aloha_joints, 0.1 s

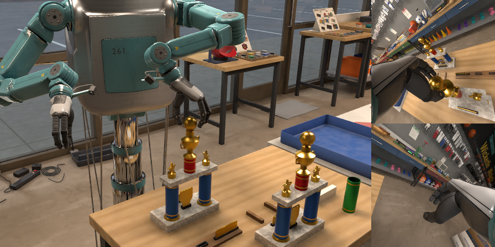R joints 4 43 -24 135 -6 -81 65, 423 -280 321, 34 -3 -94, 88 -34 33, 34, tips 15 22 124, 21 71 125, 4 72 125. L joints 87 12 -101 97 61 -107 139, 449 84 341, 0 0 -100, -58 -82 0, 48, tips 15 -15 124, 22 -77 125, 4 -78 126. Torso joints 519. Base. Camera 1491 -384 781, -85 37 -36, 39 92 1
[1.523, 0.215, -1.768, 1.696, 1.061, -1.870, 2.433, 0.50, 0.015, -0.015, 0.124, 0.022, -0.077, 0.125, 0.004, -0.078, 0.126, 0.071, 0.756, -0.427, 2.349, -0.101, -1.412, 1.129, 0.35, 0.015, 0.022, 0.124, 0.021, 0.071, 0.125, 0.004, 0.072, 0.125, 0.519, 0.000, 0.000, 0.000]

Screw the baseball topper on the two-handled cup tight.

[1.526, 0.222, -1.772, 1.709, 1.052, -1.859, 2.416, 0.38, 0.015, -0.021, 0.124, 0.022, -0.072, 0.125, 0.004, -0.072, 0.126, 0.071, 0.756, -0.427, 2.349, -0.101, -1.412, 1.129, 0.35, 0.014, 0.022, 0.124, 0.021, 0.071, 0.125, 0.004, 0.072, 0.125, 0.519, 0.000, 0.000, 0.000]
